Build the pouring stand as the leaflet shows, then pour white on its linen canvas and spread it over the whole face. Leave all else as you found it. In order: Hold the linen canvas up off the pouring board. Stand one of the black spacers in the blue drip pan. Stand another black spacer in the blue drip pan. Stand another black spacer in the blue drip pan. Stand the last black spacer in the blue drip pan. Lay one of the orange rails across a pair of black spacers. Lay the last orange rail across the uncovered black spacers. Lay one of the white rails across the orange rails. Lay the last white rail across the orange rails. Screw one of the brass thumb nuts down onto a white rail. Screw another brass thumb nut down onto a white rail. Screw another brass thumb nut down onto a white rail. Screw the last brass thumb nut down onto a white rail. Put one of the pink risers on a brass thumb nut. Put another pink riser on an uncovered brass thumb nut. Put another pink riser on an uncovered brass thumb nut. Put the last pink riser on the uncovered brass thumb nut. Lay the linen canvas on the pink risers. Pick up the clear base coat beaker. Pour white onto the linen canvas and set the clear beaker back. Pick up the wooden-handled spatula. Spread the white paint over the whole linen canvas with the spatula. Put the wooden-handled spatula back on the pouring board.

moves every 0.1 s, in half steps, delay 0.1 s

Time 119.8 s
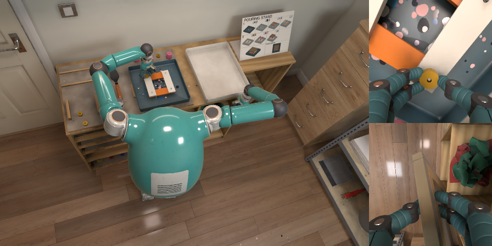C562 R637875472500600500462500593009t500487644i512513645m488512645e649770415 L481852513499600500435500424018t500518645i512481647m488484647e423791466

Lt500488495i500511496m500510496
L500502500500496500500t500496499i500504499m500503499
L500502500500494500500t500501500i500499500m500499500
L500502500500494500500t500502500i500498500m500498500
L500502500500492500500t500503500i500496500m500497500
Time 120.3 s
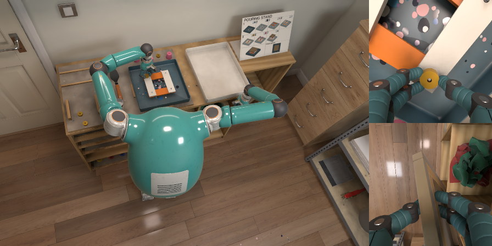C562 R637875472500600500462500593009t500487644i512513645m488512645e649770415 L481852513500600500436500423020t500519646i512481647m488484647e423791466

L500502500500484500500t500503500m500497500
L499500498500470500500m500497500e501492502
L499500498500436500500
L500500500500404500500m500498500
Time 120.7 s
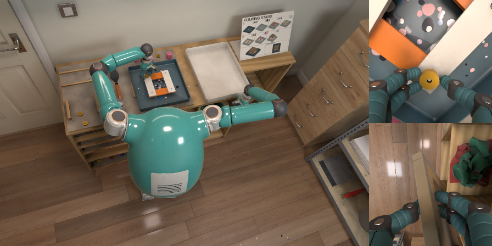C562 R637875472500600500462500593009t500487644i512513645m488512645e649770415 L481852512500600500446500416026t500522646i512478647m488480647e423791466

L502500499500388500500
L502500499501386502500i500501500
L502500499501384502500
L502500499502384499500
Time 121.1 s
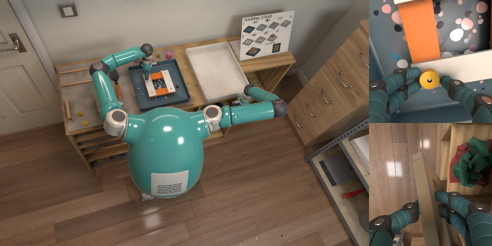C562 R637875472500600500462500593009t500487644i512513645m488512645e649770415 L482852512499600500519500402028t500523646i512477647m488479647e423791467

L502500499502386499500
L502500499500386500500
L503500501500386500500
L501500502501384502500
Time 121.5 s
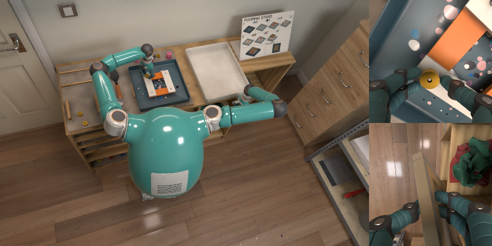C562 R637875472500600500462500593009t500487644i512513645m488512645e649770415 L482852512500600500586500449027t500523646i512478647m488478647e423791467

L501500502501384502500
L501500502502384499500
L501500502502384499500e500496500
L501500502500386500500
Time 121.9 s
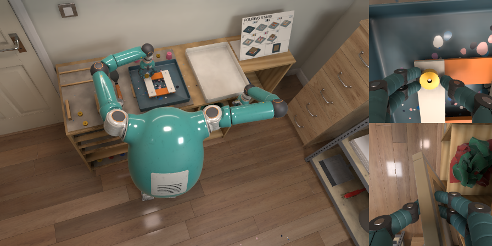C562 R637875472500600500462500593009t500487644i512513645m488512645e649770415 L482852513499600500595500532027t500523646i512478647m488478647e424792467

L499500503500386500500
L498502501500384500500
L498500501501384502500
L498500501501384502500
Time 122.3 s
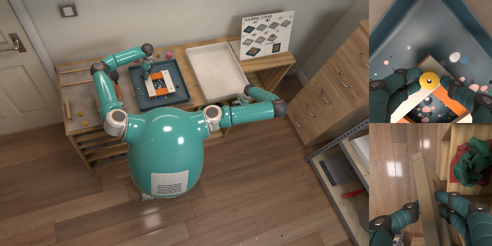C562 R637875472500600500462500593009t500487644i512513645m488512645e649770415 L482853513500600500539500592027t500523646i512478647m488478647e424792467

L498500501500384500500
L498500501502384499500
L498500501502384499500
L498500501500386500500
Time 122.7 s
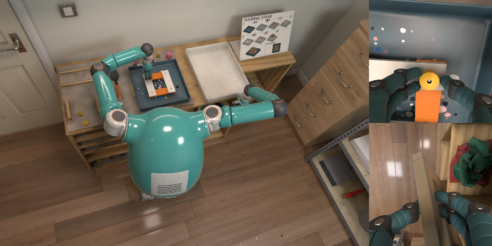C562 R637875472500600500462500593009t500487644i512513645m488512645e649770415 L482853513500600500457500590027t500523646i512478647m488478647e423792467

L498500501500386500500
L499500498501384502500e500494500
L499500498501384502500
L499500498500392500500
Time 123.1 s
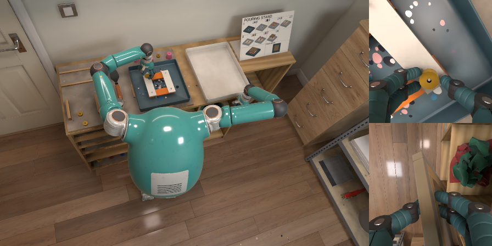C562 R637875472500600500462500593009t500487644i512513645m488512645e649770415 L482853513499600500404499528027t500523646i512478647m488478647e423792467

L499502498500432500500
L500504500500474500500
L500504500
Lm500499500
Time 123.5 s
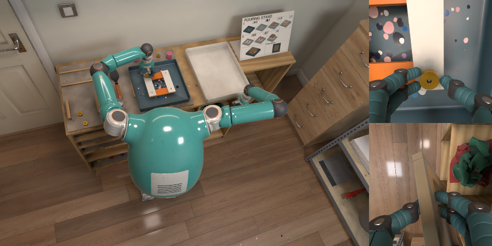C562 R637875472500600500462500593009t500487644i512513645m488512645e649770415 L482853513499600500403499476027t500523646i512479647m488479647e423792467

Li500499500
hold
L498502501500502500500t500495500i500504500m500503500
L498502501500504500500m500504500
L498502501500506500500t500495500i500504500m500504500
L500500500500506500500t500500499i500499500m500504500
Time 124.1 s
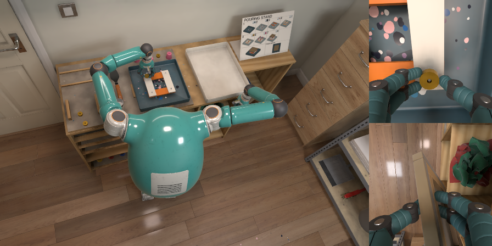C562 R637875472500600500462500593009t500487644i512513645m488512645e649770415 L481853513500600500403500477023t500520646i512480647m488480646e423793467

L500500500500508500500t500500499m500505500
L500500500500516500500t500493498i500505499m500503499
L500500500500530500500t500486495i500510497m500507497
L500500500500564500500t500489497i500508498m500505498
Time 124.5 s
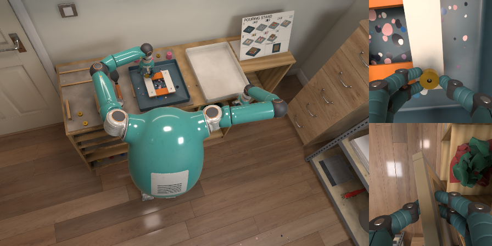C562 R637875472500600500462500593009t500487644i512513645m488512645e649770415 L481853513500600500401500484021t500520645i512480647m488483647e423792466

L500500500500596500500t500489496i500509497m500506497
L502500499500612500500t500489496m500507497
L502500499498614501500t500488496i500510497m500508497
L502500499498616501500t500487495i500511496m500509497
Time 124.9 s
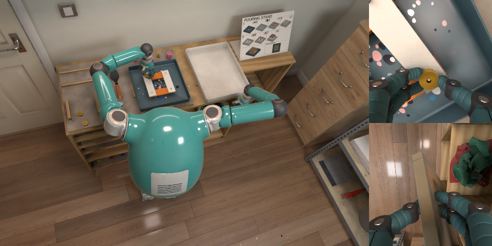C562 R637875472500600500462500593009t500487644i512513645m488512645e649770415 L482853513500600500410500544019t500518645i512481646m488483646e423792467

L502500499500616500500t500485494i500512496m500510497
L502500499500616500500t500484494i500513496
L501500497500616500500
L501500497500616500500m500511496
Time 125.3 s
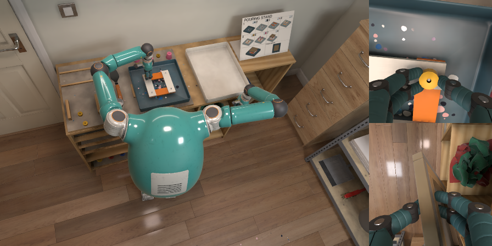C562 R637875472500600500462500593009t500487644i512513645m488512645e649770415 L482853513500600500473500596018t500517645i512481646m488484646e424792467

L499500498500616500500
L499500498498616501500
L499500498498614501500
L499500498498616501500
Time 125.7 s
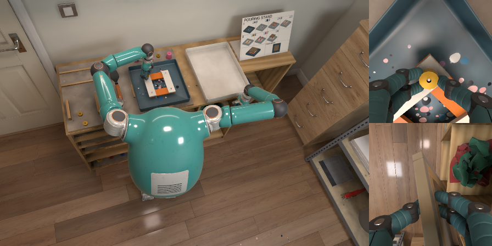C562 R637875472500600500462500593009t500487644i512513645m488512645e649770415 L483853513499600500555500584018t500517645i512481647m488484646e424792467

L497500499499616498500
L497500499499614498500
L497500499500616500500
L497500499500616500500
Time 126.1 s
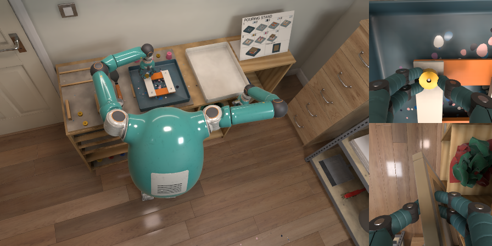C562 R637875472500600500462500593009t500487644i512513645m488512645e649770415 L483853512500600500599500515018t500517645i512481647m488484646e423792467

L498500501498616501500
L498500501498616501500
L498500501500616500500
L498500501499616498500
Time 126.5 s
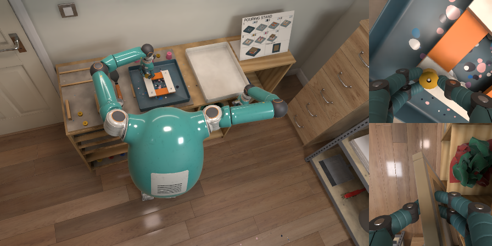C562 R637875472500600500462500593009t500487644i512513645m488512645e649770415 L482853512499600500577501436018t500517645i512481647m488484646e423792467

L498500501498616501500
L499500503498616501500
L499500503500616500500t500490496i500510496m500507497
L499500503499616498500t500489496e500492500
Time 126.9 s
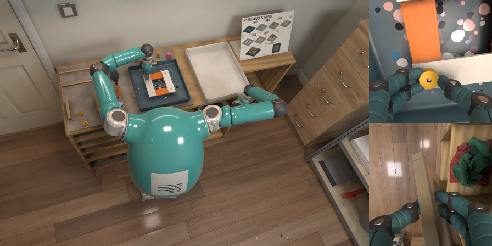C562 R637875472500600500462500593009t500487644i512513645m488512645e649770415 L482853512499600500503500400018t500518645i512481646m488484646e423792467

L501500502498608501500t500487495i500511496m500508497
L501500502500568500500t500489496i500510497m500507497
hold
L500500500500504500500t500488496i500511497m500508497
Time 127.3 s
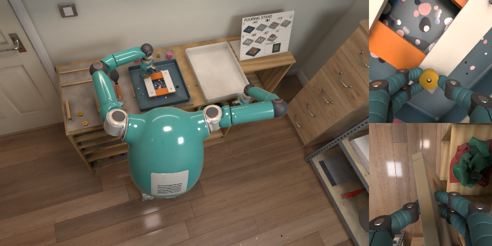C562 R637875472500600500462500593009t500487644i512513645m488512645e649769415 L481853513499600500437500422018t500518645i512481646m488484646e423791466

Lt500486495i500512496m500510497
Lt500489496i500510497m500508497
L502500499500498500500t500496499i500503499m500502499
L502498499500496500500t500501500i500499500m500499500
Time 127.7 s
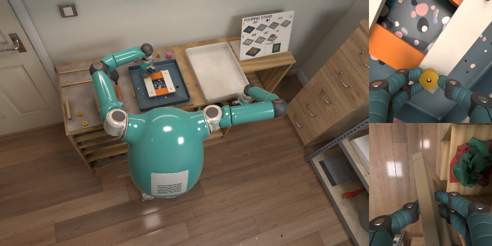C562 R637875472500600500462500593009t500487644i512513645m488512645e649770415 L481853513499600500435500424018t500518646i512481646m488484646e423791466

L500498500500494500500t500502500i500498500m500498500
L500498500500492500500t500503500i500497500m500497500
L500500500500484500500i500497500
L500500500500470500500i500499500
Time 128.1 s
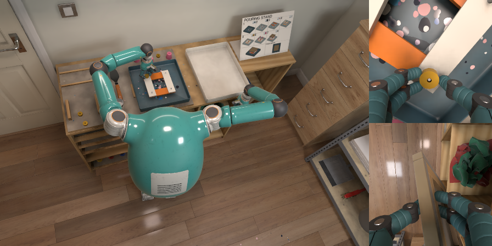C562 R637875472500600500462500593009t500487644i512513645m488512645e649770415 L481852513499600500439499421023t500521646i512479646m488481646e423791467

L501500497500438500500i500501500
L501500497502406499500
L499500498503388501500t500501500
L500500500501384502500m500499500
